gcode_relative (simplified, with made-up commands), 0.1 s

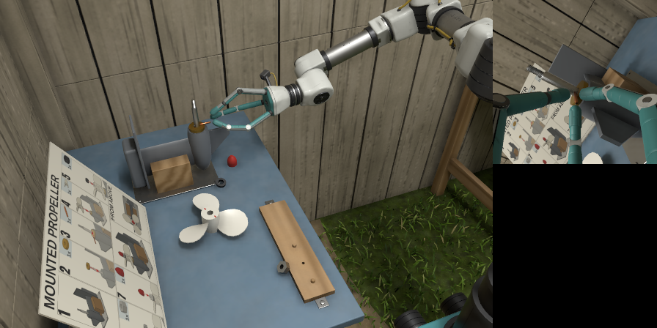R 538 -584 938, 100 0 -6, -6 0 -100, 14, tips 0 -13 199, 12 6 199, -11 7 199. Base. Camera 729 330 1583, -21 -72 -66, -95 32 -5

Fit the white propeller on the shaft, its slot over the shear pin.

G91 G1 X3.9 Y-0.5 Z-0.2
